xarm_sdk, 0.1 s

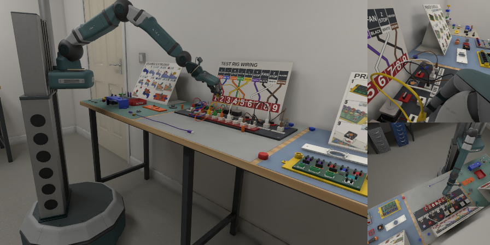R 726 -338 134, 53 23 -81, 37 -93 -2, 3, tips 15 35 124, 15 60 126, 6 45 63. Base. Camera 167 -1319 297, 35 90 -27, 93 -36 3
arm.set_servo_cartesian([726.2, -338.4, 134.0, -178.5, -35.7, 21.0])
arm.set_gripper_position(23)
arm.move_thumb(15.5, 35.1, 123.8)
arm.move_index(15.4, 60.4, 126.3)
arm.move_middle(6.4, 44.9, 62.5)
base.move(0.0, 0.0, 0.0)

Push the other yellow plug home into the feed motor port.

arm.set_servo_cartesian([753.0, -377.0, 110.9, -179.0, -36.2, 19.9])
arm.set_gripper_position(0)
arm.move_thumb(17.5, 52.1, 117.8)
arm.move_index(18.3, 41.6, 119.4)
arm.move_middle(6.4, 45.0, 62.5)
